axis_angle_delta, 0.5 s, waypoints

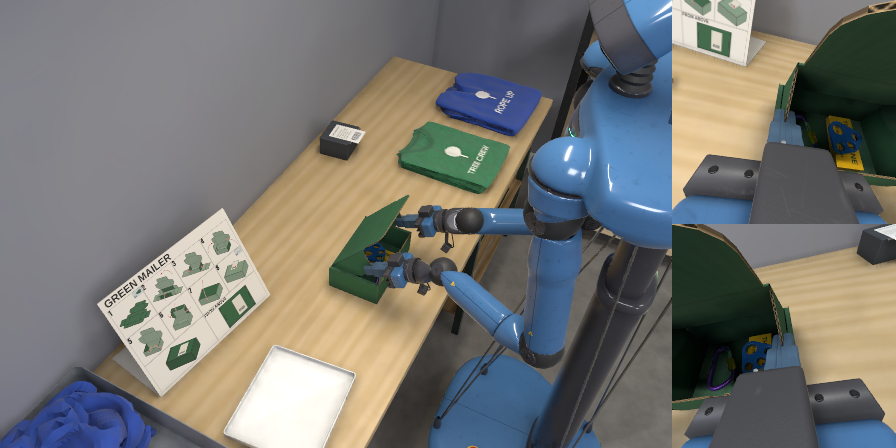R 501 -106 903, 91 0 -41, 0 -100 -1, 2. L 500 112 904, 91 1 -42, 2 -100 0, 2. Base. Camera 37 1213 2230, 33 -64 -70, -88 -47 1

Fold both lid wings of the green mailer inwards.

right position: -0.2 0.1 -0.4; rotation: -0.02 -0.98 0.22 1.5; gripper: 0.0
left position: -0.2 0.0 -0.6; rotation: -0.06 -1.00 0.01 1.6; gripper: 2.2
base: 0.0 0.0 0.0
